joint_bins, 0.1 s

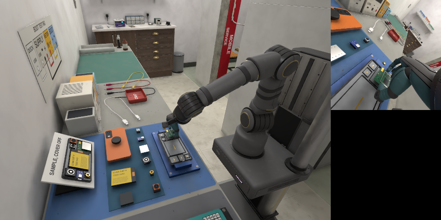R joints -82 10 -78 113 -29 70 105, 410 -53 35, 0 0 -100, 0 -100 0, 25, tips 14 13 91, 14 64 92, 6 38 54. Torso joints 404. Base. Camera 616 469 503, -27 -80 -54, -95 32 1

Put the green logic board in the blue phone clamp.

130 130 129 129 129 126 129 31 128 128 128 128 128 128 128 128 128 128 128 128 128
